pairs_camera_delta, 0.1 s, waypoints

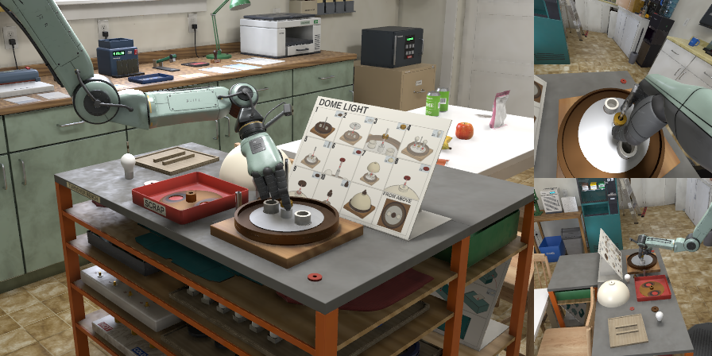R 43 49 1484, 34 88 32, 5 32 -95, 22, tips 19 28 148, 20 85 149, 8 52 89, -13 49 79. Base. Camera 606, -1 -95 -31

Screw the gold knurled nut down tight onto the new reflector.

position x=+0 y=+1 z=-1 rotation rx=-0.3 ry=-20.4 rz=-7.3 grip=-1 thumb thumb_x=-1 thumb_y=+1 thumb_z=+0 index index_x=+0 index_y=+0 index_z=+0 middle middle_x=+0 middle_y=+1 middle_z=+1 ring ring_x=+0 ring_y=+0 ring_z=+0 | base forward=+0 left=+0 turn_left=+0.0
